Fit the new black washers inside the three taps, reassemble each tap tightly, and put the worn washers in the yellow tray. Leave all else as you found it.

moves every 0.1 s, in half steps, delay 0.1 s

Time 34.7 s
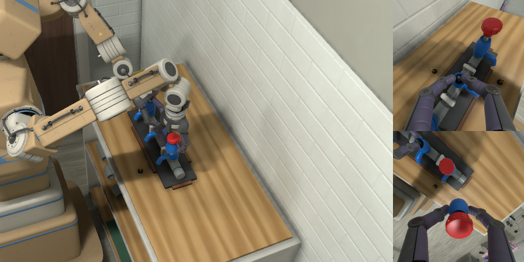C548 R506821525500600500588500452031t500476645i500524646e461739490 L496846572559575469453500412007t500512646i500488647e418768629

Lt500495500i500505500
Lt500497498i500504498
Lt500494496i500509495
Lt500492495i500514493
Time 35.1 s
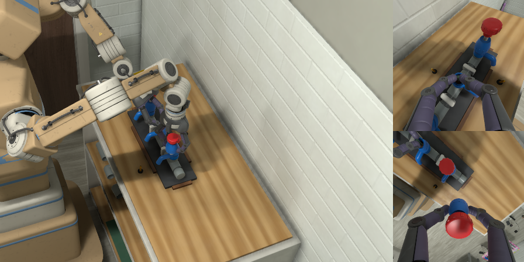C548 R506821525500600500588500452031t500476645i500524646e461739490 L496846572559575469453500412003t500509646i500490647e418768629

L498492500i500513494
L496480500t500492497
L496462500
L496444502500498498500
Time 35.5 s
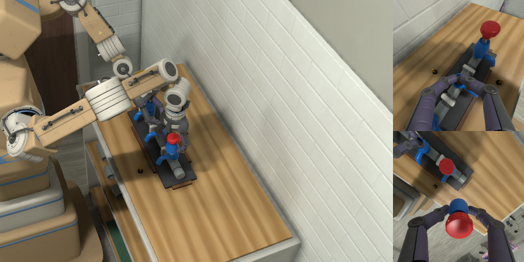C548 R506821525500600500588500452031t500476645i500524646e461739490 L496844572559575469453500412001t500509645i500491646e418767629

L496436508
L494430514498496500500
L492432526
L488438534500496500500
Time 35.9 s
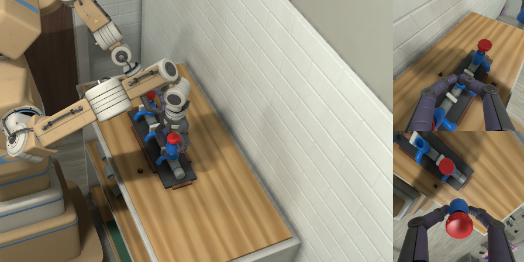C548 R506821525500600500588500452031t500476645i500524646e461739490 L496830574560574469455500411001t500509646i500491646e415759630

L484450546500494500500
L483464556500494500500
L481482568500494500500
L479496576500494500500
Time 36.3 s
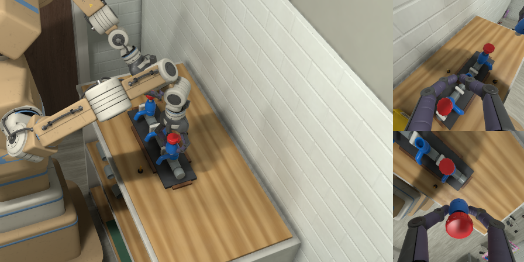C548 R506821525500600500588500452031t500476645i500524646e461739490 L493822585561574472458500409001t500509646i500491646e410752638

L475506586500494500500
L473516598500492500500
L471524608500490502500
L469526612500490502500
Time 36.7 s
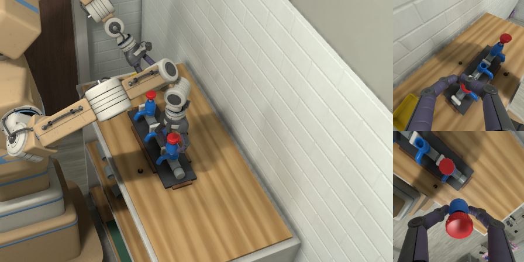C548 R506821525500600500588500452031t500476645i500524646e461739490 L488824604563574475463500407001t500509646i500491646e404751652

L469528612502490500500e459516564
L469530610502490500500e457518558
L471532606500490500500e457524556
L473536600500490500500e461532552
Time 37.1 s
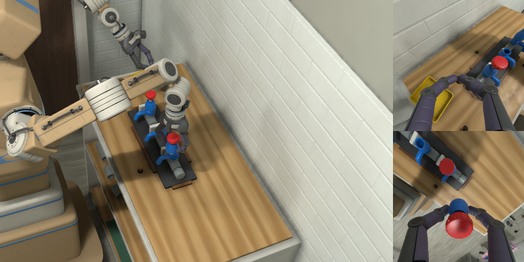C548 R506821525500600500588500452031t500476645i500524646e461739490 L482831628564574480470500405001t500509646i500491646e394754666

L477540586500492500500e469548550
R498498498 L479550574500494502500e474550542
L483556560502494500500e484548530
R498498498 L486562546502494500500e494546520
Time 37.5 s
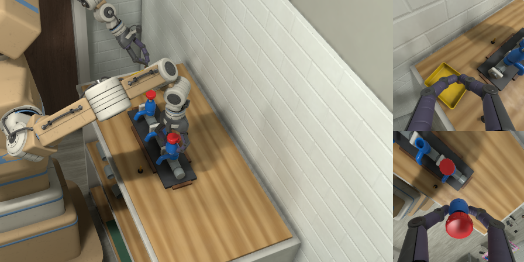C548 R506821525500600500588500452031t500476645i500524646e461739490 L478841646565574483475499403001t500509646i500491646e386763677

L490560532e502540512
L494556518
L496544508
L496530502
